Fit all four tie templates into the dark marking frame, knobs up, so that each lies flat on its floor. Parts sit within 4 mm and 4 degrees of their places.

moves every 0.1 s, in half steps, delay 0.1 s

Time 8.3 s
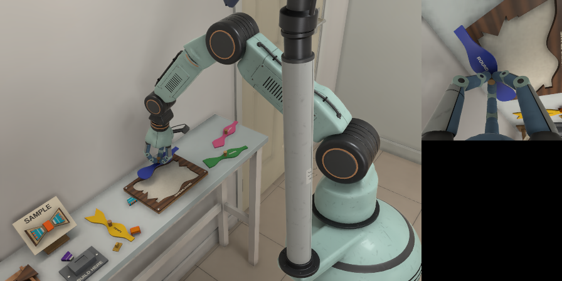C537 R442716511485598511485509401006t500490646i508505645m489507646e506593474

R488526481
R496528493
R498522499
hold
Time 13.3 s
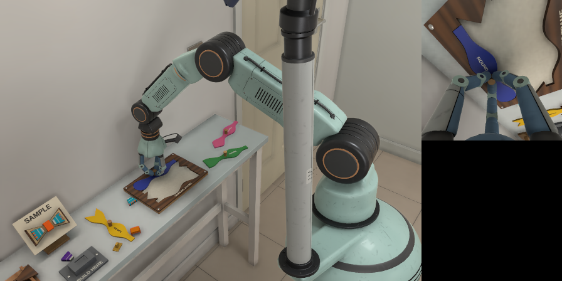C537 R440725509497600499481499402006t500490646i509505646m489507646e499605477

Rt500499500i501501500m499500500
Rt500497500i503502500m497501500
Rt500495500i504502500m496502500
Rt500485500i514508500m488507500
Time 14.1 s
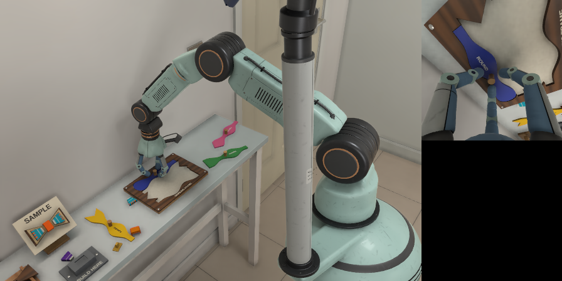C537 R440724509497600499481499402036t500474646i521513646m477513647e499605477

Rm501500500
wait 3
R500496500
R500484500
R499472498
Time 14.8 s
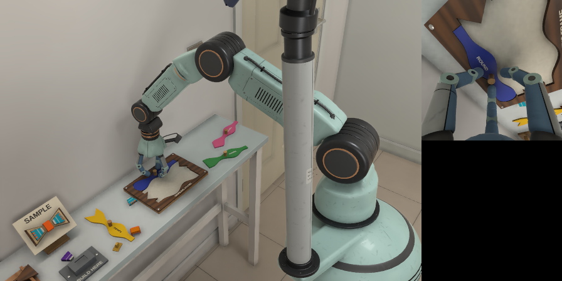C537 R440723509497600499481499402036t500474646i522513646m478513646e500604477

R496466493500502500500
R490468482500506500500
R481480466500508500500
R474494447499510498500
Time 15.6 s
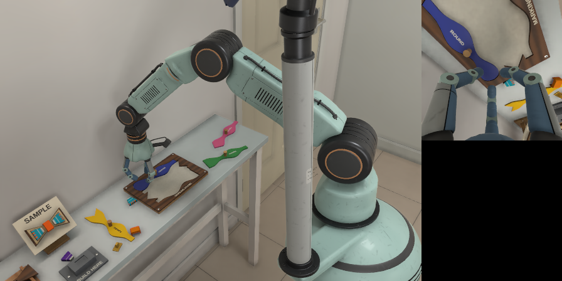C537 R430717490498600500469499405036t500474646i522513646m478513646e495601465

R455502413499512498500
R453500414500512500500
R455500411500512500500
R455500413499512498500
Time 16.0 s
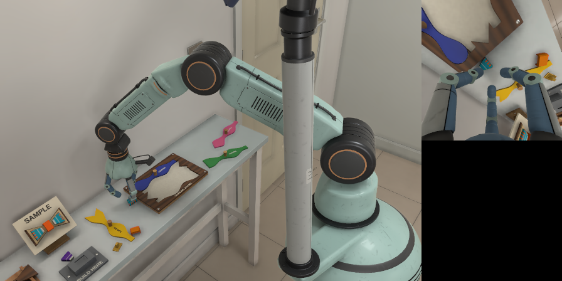C537 R419717471499600500461500408036t500474646i522513646m478513646e489605455

R461500426499512498500
R471500444500510500500
R481506466500506500500
R490512482498504501500
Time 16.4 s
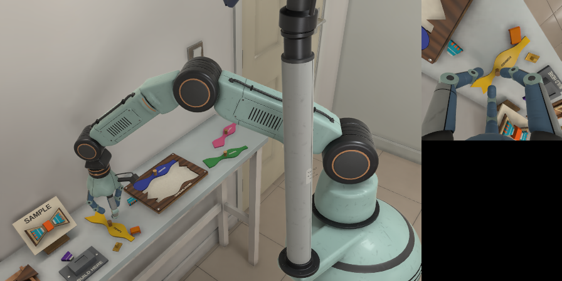C537 R411717456500600501453501412036t500474646i522513646m478513646e485610448

R496518493
R499518498
R500512500
hold
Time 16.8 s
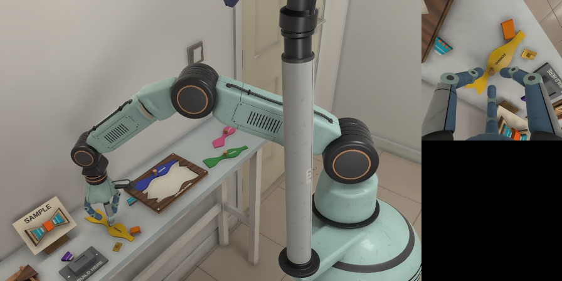C537 R411720455500600500452500412036t500474646i522513646m478513646e484612447

hold
hold
hold
R500510500t500505500i497498500m504497500
R499520498
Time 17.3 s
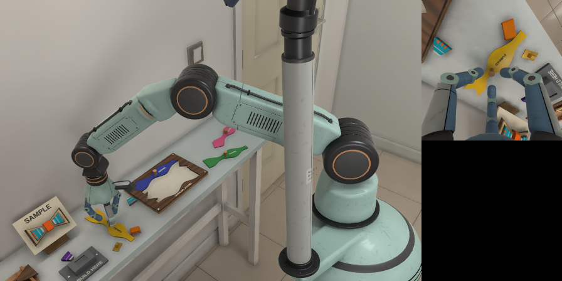C537 R411722455500600500452500412032t500477646i521512646m479512647e484612448

R499526498t500505500m504497500
R500522500t500505500i497498500m504498500
R500516500t500505500i497498500m504498500
R500510500t500505500m504498500
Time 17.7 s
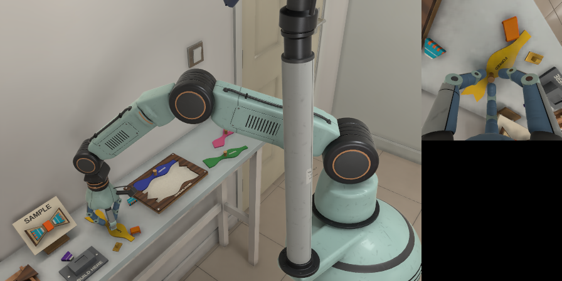C537 R411726454500600500452500412022t500483646i518510646m484509647e483615448

Rt500505500i497498500m504498500
Rt500505500i497498500m504498500
Rt500505500i497498500m504497500
Rt500505500i497498500m504497500
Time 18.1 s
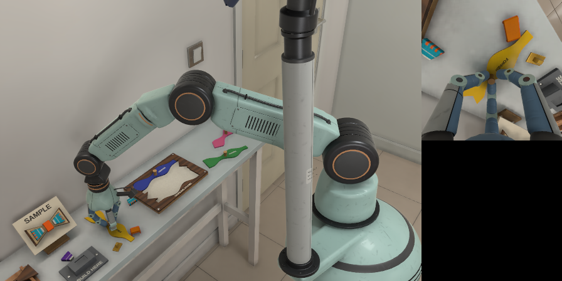C537 R411727454500600500452500412014t500488647i515509646m487507647e483616448

Rt500503500i497498501m502498500
Rt500499500i496498501m500501500
R500498500i498499500
R500484500t500507497i492496495m509495495
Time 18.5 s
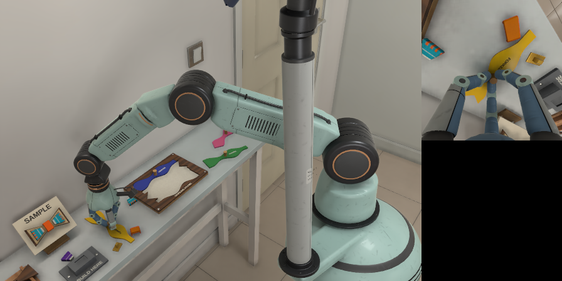C537 R411727454500600500452500412011t500489647i512507647m488507647e483616448

R501470502500502500500t500513493i486492490m517490490
R504456507500508500500t500514494i486492491m517490490
R508450514500518500500t500512494
R521464527500534500500t500511494
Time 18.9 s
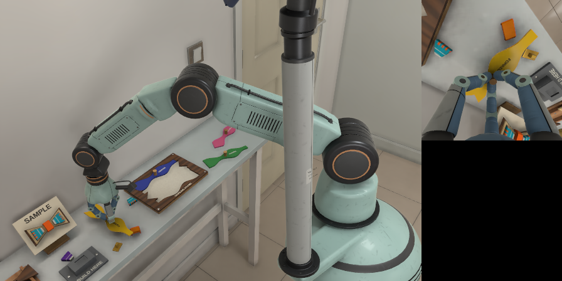C537 R412718456500600500446500416006t500492646i511506645m490506646e486609448

R529482541500546500500
R539494555500552500500
R547498565500558500500
R550500570499560498500
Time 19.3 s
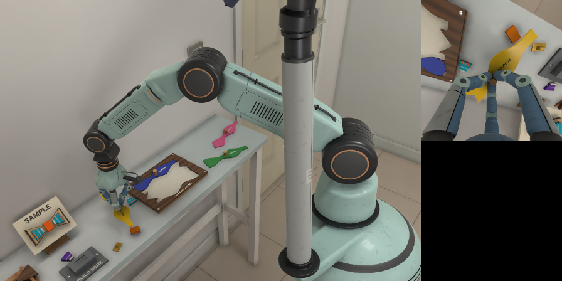C537 R420716467499600500418499443006t500492646i511506646m490506646e491602454

R550500570499560498500
R550500570500560500500
R550500570500558500500
R551500572500560500500i487493492m516492490
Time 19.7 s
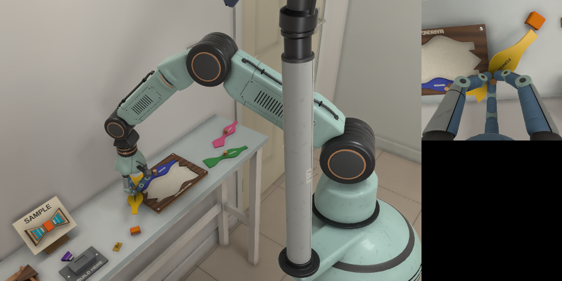C537 R431716483499600500401499485006t500492646i511506645m490506646e496598463

R550500570500560500500
R548500569500558500500
R548500569500558500500
R543504558500554500500
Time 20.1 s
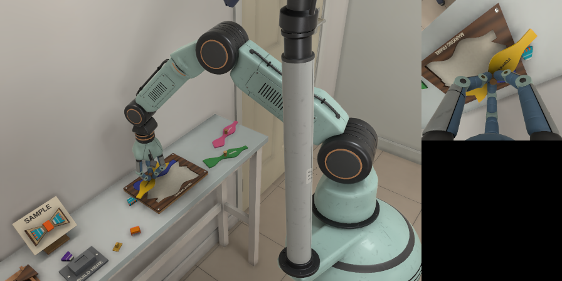C537 R442716498499600500404499530006t500492646i511506646m490506646e502595470

R532508545500546500500
R521518529500532500500
R511526516502518499500
R504526507502508499500
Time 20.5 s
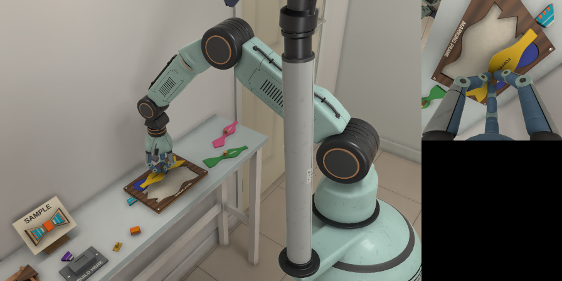C537 R447720505499600501416499554006t500492646i511506646m490506646e504596475

R500522500
R500512500500500500500
hold
R500500500i487494492m517492490
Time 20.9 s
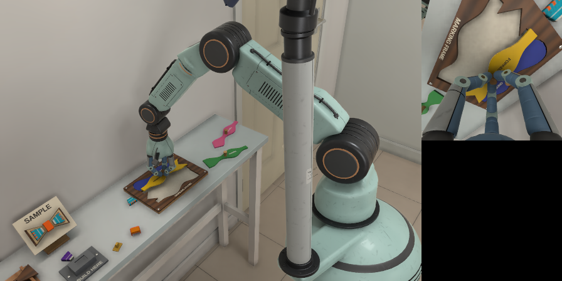C537 R448722505499600501416499554006t500492646i511506646m490506646e503598475

hold
hold
hold
hold
R499502498503502497500
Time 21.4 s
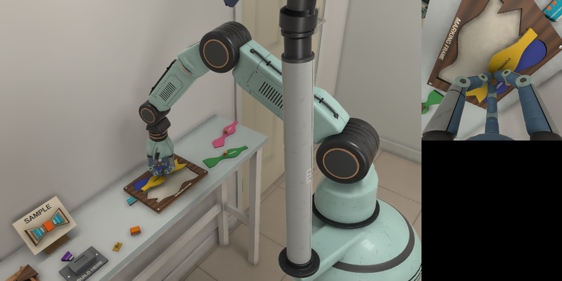C537 R447722505499600501416499554006t500492646i511507645m490507646e503598475

R501504498507504496500
R501508498
R500510500502502499500
R500508500
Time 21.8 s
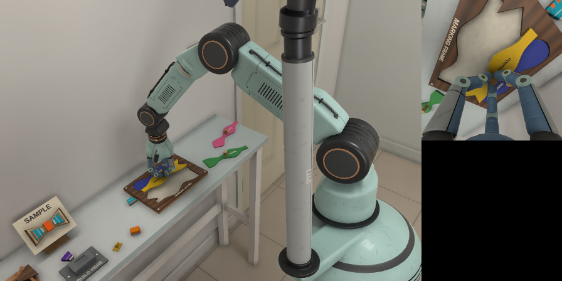C537 R448724505501600504417499555006t500492646i511507645m491507646e501599474

R500504500
R500502500
Ri486494493
hold
Rt501512493i484493491m519490488
Rt501513493i482492490m521489487
Rt501515491i480491488m523488484
Rt501515491
Rt501515491
R501502502t501513493i482492490m521489487
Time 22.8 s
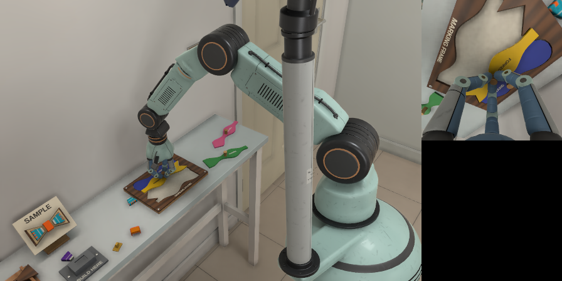C537 R448724505501600504417499556005t500493645i511507645m491507646e501599474

Rt501514491i480491488m522488484
R501502502t501514491
Rt501509495i486494493m517492490
Rt501509495
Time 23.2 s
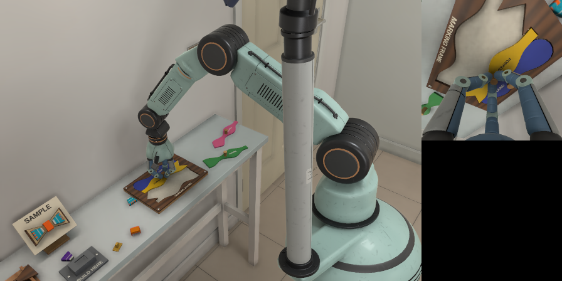C537 R448725505501600504417499556006t500493645i511507646m491507646e501600475

Rt501509495
Rt501510495
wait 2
Rt501505497i492497496m509496495
Rt500500499i499500500m501500500
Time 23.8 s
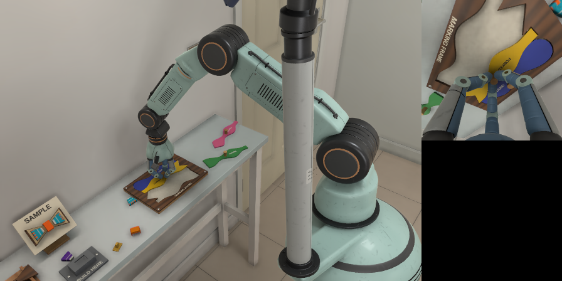C537 R448725505501600504417499556007t500492646i512507646m490507646e501600475

Rt500498500i502501500m498501500
Rt500496500i504502500m497502500
Rt500488500i509505500m491505499
Rt500483500i513507500m488506499
Rt500487500i508505500m490504500
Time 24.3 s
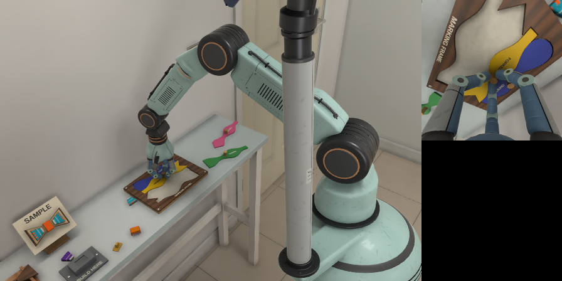C537 R448725505501600504417499556020t500484646i518510646m485510646e501600475

Rt500493501i503502501
hold
Ri499499500
hold
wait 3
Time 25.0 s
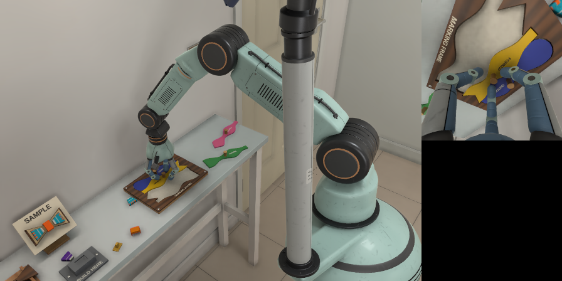C537 R448725505501600504417499556036t500474647i522513646m477513646e501600475

R500490500
R500476500
R503468503
R509466510
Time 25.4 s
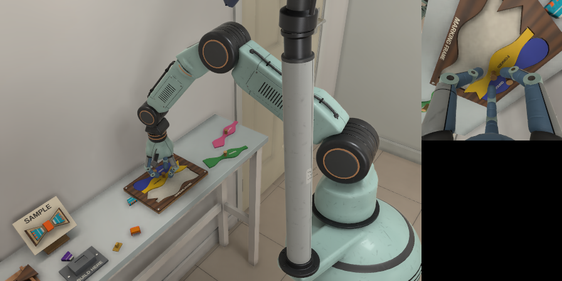C537 R448719506501600504417498556036t500474647i523513646m477513646e503597474

R519474521
R532488536500502500500
R545498553498504501500
R556500567
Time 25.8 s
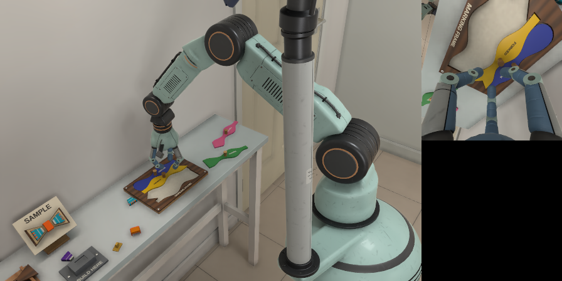C537 R455717513501600503418499557037t500474647i523513646m477513646e508594477

R562500573500502500500
R564500575500502500500
R567500576498502499500
R565500577499504498500
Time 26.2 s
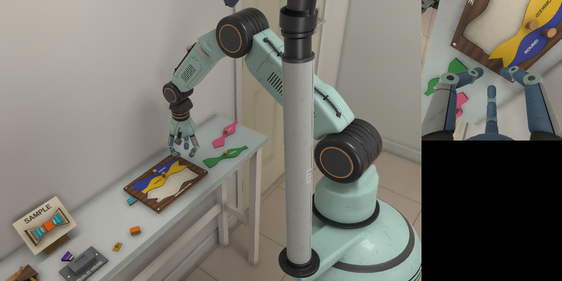C537 R471717532501600502419499558037t500474647i523513646m477513646e515593486

R565500577500504500500
R564500575
R565500577500502500500
R565500577
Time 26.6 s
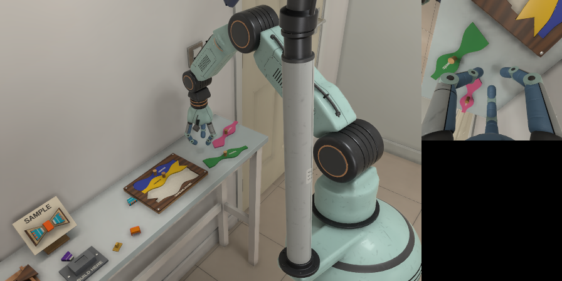C537 R483717546500600502420499560037t500474647i523513646m477513646e523595494

R565500577498502501500
R564500575498504501500
R560502568
R548500557
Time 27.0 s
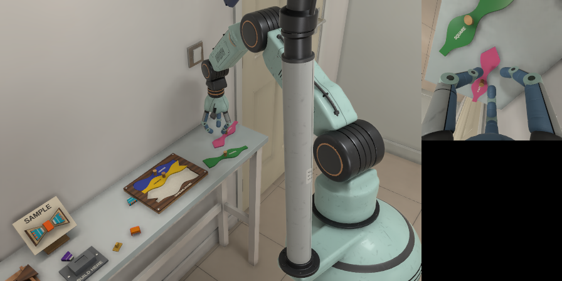C537 R497717562500600500421500562037t500474647i523513646m477513646e530600502

R532502538500502500500
R518508524
R510514512
R503518503
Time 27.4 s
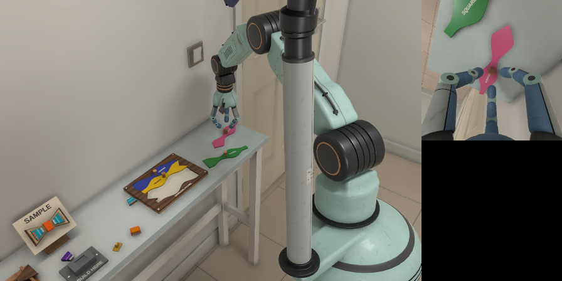C537 R503719568500600500422500562037t500474647i523513646m477513646e533603506

R500516500
hold
hold
hold
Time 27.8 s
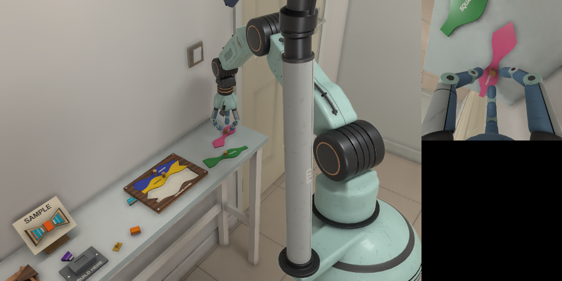C537 R503721568500600500422500562037t500474647i523513646m477513646e533604506

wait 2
R498510501t500505500i496498500m504498500
R496520501
R496524501t500505500i496498500
R498522501t500505500i496498500m504498500
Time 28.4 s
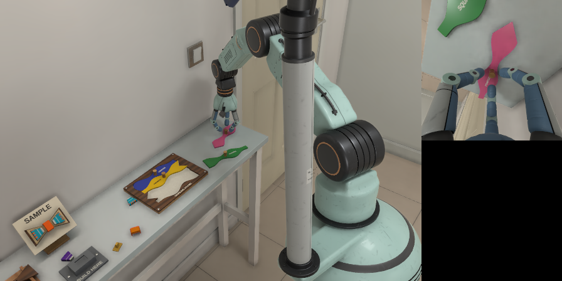C537 R502724568500600500422500562029t500478647i520511646m480511646e532607507

R498516501t500505500i496498500m504498500
R500510500t500505500i496498500m504498500
R500504500t500505500i496497500m504498500
Rt500505500i496497500m504498500
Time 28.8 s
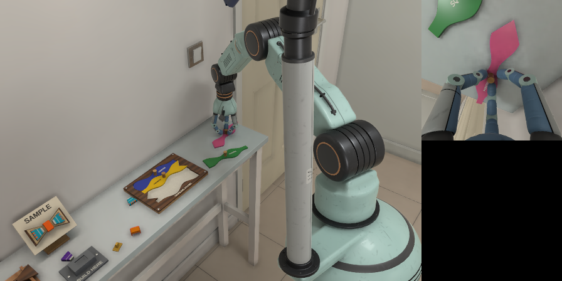C537 R502727568500600500422500562019t500484647i516509647m484509646e531608508

Rt500505500i496497500m504498500
Rt500505500i496498500m504497500
Rt500505500i496498500m504497500
Rt500501500m500499500
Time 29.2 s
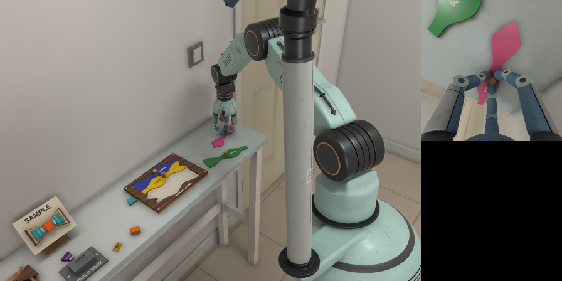C537 R502727568500600500422500562010t500490647i512507647m488507647e531608508

R500498500t500506496i492495495m508495495
R500484500t500512492i484491489m516491489
R499468498t500518490i479488485m522488485
R495456491500502500500t500516491
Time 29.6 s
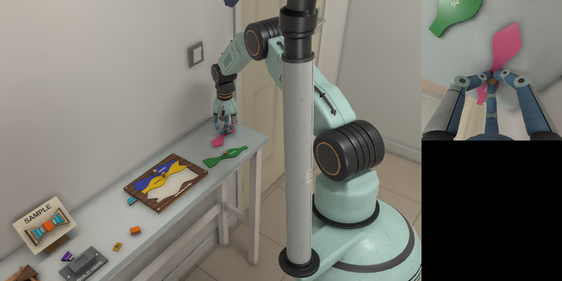C537 R502723568500600500422500562006t500491646i510505646m489506646e532606507

R489452483
R478466467500504500500
R464482450500506500500
R453494433500506500500
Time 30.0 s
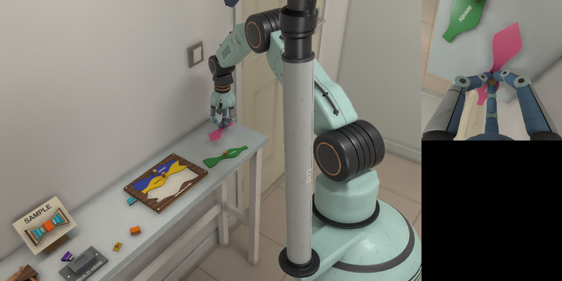C537 R497716561500600501424499565005t500492646i510505646m489506646e530598501

R445498421500506500500
R442500417498506501500
R441500415498506501500
R441502415498508501500
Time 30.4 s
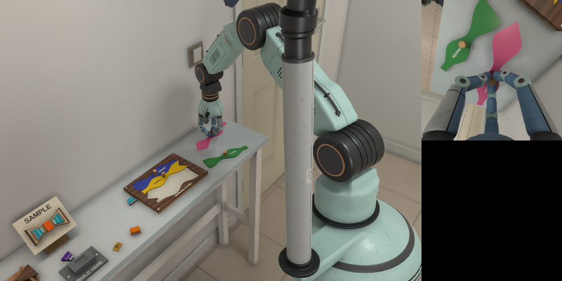C537 R486716546500600500426499568005t500492646i510505646m489506646e523593493

R439500416500508500500
R439500416500506500500
R441500415498506501500
R441500415498506501500
